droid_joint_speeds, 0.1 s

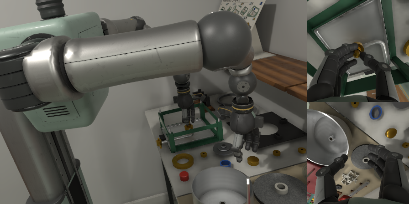R joints 93 5 -111 82 -70 6 115, 525 8 956, -1 -1 -100, 62 79 -2, 49, tips 0 -35 145, 23 32 146, 0 33 146, -23 33 147. L joints 90 74 -124 115 -58 -14 -159, 376 404 879, 1 0 -100, -27 -96 0, 12, tips 0 13 144, 23 -9 145, 0 -17 148, -23 -8 145. Torso joints 841. Base. Camera 338 -659 1448, -9 92 -38, 99 3 -17

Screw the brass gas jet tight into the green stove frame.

[0.00, 0.00, 0.00, 0.00, 0.00, 0.00, 0.00, 0.61, 0.000, 0.000, 0.000, 0.000, 0.000, 0.000, 0.000, 0.000, 0.000, 0.000, 0.000, 0.000, 0.00, 0.01, 0.01, 0.00, 0.01, 0.00, 0.04, 1.00, 0.000, 0.000, 0.000, 0.000, 0.000, 0.000, 0.000, -0.013, 0.007, 0.000, 0.000, 0.000, 0.000, 0.000, 0.000, 0.00]
